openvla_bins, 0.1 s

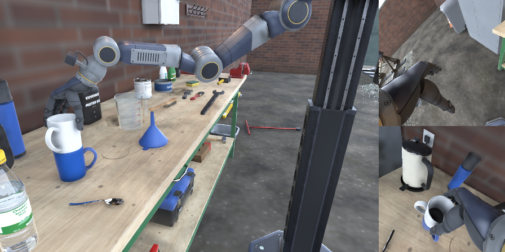R -351 -5 705, -7 99 10, -97 -9 22, 87, tips 16 -3 125, 21 98 126, 4 99 126, -13 95 122, -28 94 107. L 331 -69 413, -1 93 36, 32 -34 88, 96, tips 15 12 123, 21 -106 124, 4 -106 125, -13 -107 122, -28 -104 102. Camera 422, 1 -93 -36

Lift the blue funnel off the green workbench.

128 121 125 128 128 128 255 128 128 128 128 130 127 128 128 128 128 128 128 128 128 128 128 128 128 128 128 128 255 128 128 128 128 128 128 128 128 128 128 128 128 128 128 128
